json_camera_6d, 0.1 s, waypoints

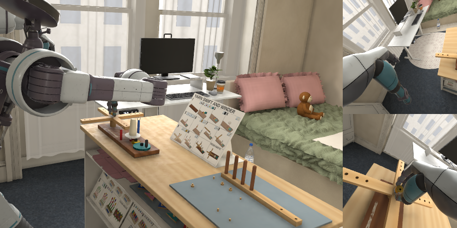R -341 -12 2149, -7 96 28, -40 -28 87, 23, tips 20 35 153, 34 78 155, 9 79 154. L -710 -302 2097, -6 95 29, -19 28 -94, 119, tips 21 14 152, 30 -130 154, 6 -130 154. Base. Camera 755, 7 -95 -29
{"right": {"position": [-0.341, -0.012, 2.149], "rotation": [-0.916, 0.053, -0.398, -0.396, -0.285, 0.873], "gripper": 0.023, "thumb": [0.020, 0.035, 0.153], "index": [0.034, 0.078, 0.155], "middle": [0.009, 0.079, 0.154]}, "left": {"position": [-0.710, -0.302, 2.097], "rotation": [0.980, 0.114, -0.161, -0.187, 0.275, -0.943], "gripper": 0.119, "thumb": [0.021, 0.014, 0.152], "index": [0.030, -0.130, 0.154], "middle": [0.006, -0.130, 0.154]}, "base": [0.000, 0.000, 0.000]}

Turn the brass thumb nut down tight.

{"right": {"position": [-0.342, -0.012, 2.150], "rotation": [-0.997, -0.070, 0.016, 0.036, -0.289, 0.957], "gripper": 0.008, "thumb": [0.022, 0.044, 0.151], "index": [0.033, 0.073, 0.154], "middle": [0.009, 0.075, 0.153]}, "left": {"position": [-0.710, -0.302, 2.098], "rotation": [0.981, 0.117, -0.158, -0.185, 0.274, -0.944], "gripper": 0.119, "thumb": [0.021, 0.014, 0.152], "index": [0.030, -0.130, 0.154], "middle": [0.006, -0.130, 0.154]}, "base": [0.000, 0.001, 0.001]}
